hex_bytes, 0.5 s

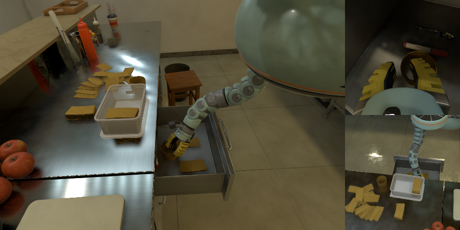R -27 654 559, -55 74 -39, -59 -1 81, 32. Camera 725, -3 63 77, 100 5 0

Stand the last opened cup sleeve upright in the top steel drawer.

971AAD3D973380E8E5A7E
